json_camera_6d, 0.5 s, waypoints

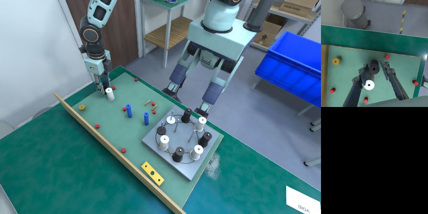R -277 -103 721, -15 56 81, 28 -76 58, 43. Base. Camera 589, 6 -59 -80
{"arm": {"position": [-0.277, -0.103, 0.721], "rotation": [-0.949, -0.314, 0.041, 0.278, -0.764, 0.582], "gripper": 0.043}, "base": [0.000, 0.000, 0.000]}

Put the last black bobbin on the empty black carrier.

{"arm": {"position": [-0.277, -0.103, 0.721], "rotation": [-0.949, -0.314, 0.042, 0.278, -0.764, 0.582], "gripper": 0.000}, "base": [0.000, 0.000, 0.000]}
